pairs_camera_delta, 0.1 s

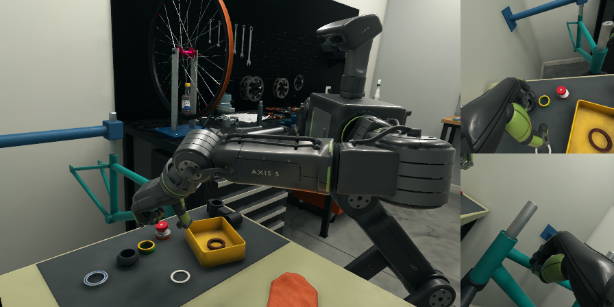R -180 90 1051, -65 74 -18, -55 -62 -56, 0, tips 14 41 124, 21 51 126, 4 50 125, -12 51 122, -28 53 109. L -131 140 635, 5 83 56, 94 16 -32, 35, tips 16 -13 114, 15 -82 117, 6 -44 74, -10 -40 66, -21 -39 60. Base. Camera 414, 6 -96 -28

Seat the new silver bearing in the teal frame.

R: position x=+0 y=+0 z=+0 rotation rx=-0.1 ry=+0.0 rz=+0.0 thumb thumb_x=+0 thumb_y=+2 thumb_z=-1 index index_x=-1 index_y=-3 index_z=-1 middle middle_x=+0 middle_y=-1 middle_z=+0 ring ring_x=+0 ring_y=+0 ring_z=+0 little little_x=+0 little_y=+1 little_z=+0 | L: position x=-41 y=+3 z=-24 rotation rx=+5.6 ry=-6.2 rz=-2.5 grip=-6 thumb thumb_x=+0 thumb_y=-2 thumb_z=-4 index index_x=+1 index_y=+2 index_z=-4 middle middle_x=+0 middle_y=+0 middle_z=+0 ring ring_x=+0 ring_y=+0 ring_z=-1 little little_x=+0 little_y=+0 little_z=+0 | base forward=+0 left=+0 turn_left=+0.0
